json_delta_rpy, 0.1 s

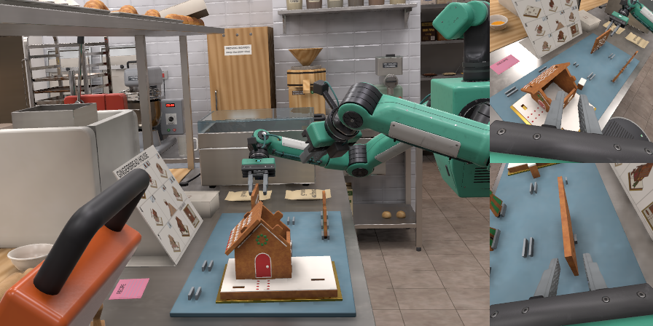R 689 -221 96, 0 75 -66, 100 0 0, 36. L 505 429 328, 47 -67 -58, -82 -58 0, 22. Base. Camera 493 1798 582, 11 -98 -19, -99 -11 -5

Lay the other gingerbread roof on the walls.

{"right": {"position": {"x": -0.4, "y": 0.4, "z": -3.2}}}
